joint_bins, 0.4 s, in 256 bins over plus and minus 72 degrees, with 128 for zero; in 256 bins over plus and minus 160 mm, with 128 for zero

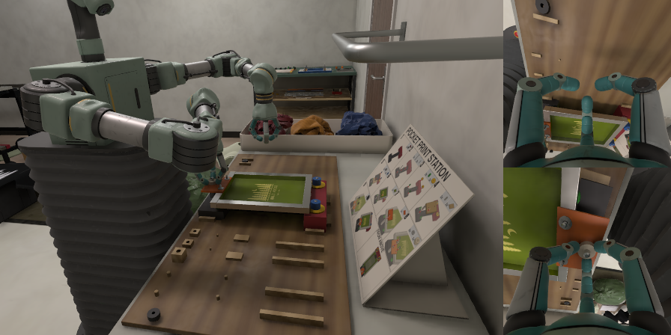R joints 77 8 -87 121 -143 121 88, 326 32 104, 0 0 -100, -95 30 0, 24, tips 0 -22 146, 18 10 147, -16 9 147. L joints 95 56 -100 111 -121 101 66, 455 295 141, 0 0 -100, 73 68 0, 26, tips 0 21 132, 18 -10 132, -18 -10 132. Torso joints 328. Base. Camera 661 -829 521, -21 90 -39, 98 21 -6

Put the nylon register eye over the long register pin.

128 128 128 128 128 128 128 72 128 124 128 133 131 128 121 133 128 128 128 128 128 128 128 128 47 128 128 128 128 128 128 128 128 128 128 128 128 128
